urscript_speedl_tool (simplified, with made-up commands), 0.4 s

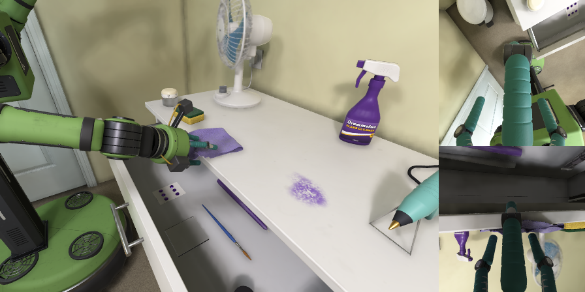R -39 302 474, 56 50 66, -82 43 38, 63. L -349 -46 890, 0 100 0, 56 0 -83, 102. Camera 515, 1 52 85, 100 -3 0

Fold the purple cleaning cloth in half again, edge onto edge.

right: speedl(in_tool([0.001, 0.000, -0.033, -0.01, -0.01, 0.01]), a=5)
right: rq_move(161)
left: speedl(in_tool([0.000, 0.000, 0.000, 0.00, 0.00, 0.00]), a=5)
left: rq_move(0)
